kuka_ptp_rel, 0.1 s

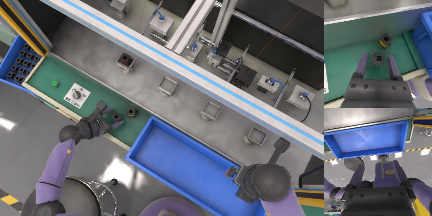R joints 139 -3 -90 49 -53 115 -119, 326 37 344, 0 0 -100, 0 -100 0, 68. L joints 88 104 -99 86 -41 43 -66, 332 445 79, 71 -29 -64, -38 -93 0, 47. Torso joints 377. Camera 227 195 1051, 21 13 -97, 52 -86 0

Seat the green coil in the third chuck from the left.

R: PTP_REL {A1 -0.01, A2 -0.03, A3 -0.01, A4 -0.05, A5 -0.01, A6 0.01, A7 -0.03}
L: PTP_REL {A1 -0.03, A2 -0.02, A3 -0.10, A4 0.02, A5 0.08, A6 -0.11, A7 -0.09}
